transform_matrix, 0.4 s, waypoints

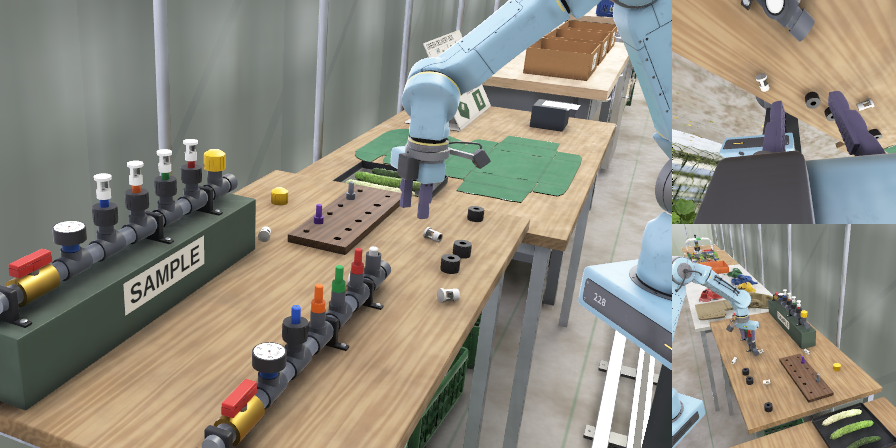R 521 -120 145, 0 0 -100, 8 -100 0, 45. Base. Camera 1078 882 571, -35 -86 -37, -93 36 5
matrix: 0.997 0.076 -0.001 0.521 0.076 -0.997 0.003 -0.120 -0.001 -0.003 -1.000 0.145; gripper: 0.045
base: 0.000 0.000 0.000

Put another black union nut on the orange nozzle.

matrix: 0.812 0.583 0.000 0.436 0.583 -0.812 0.002 -0.153 0.001 -0.002 -1.000 0.112
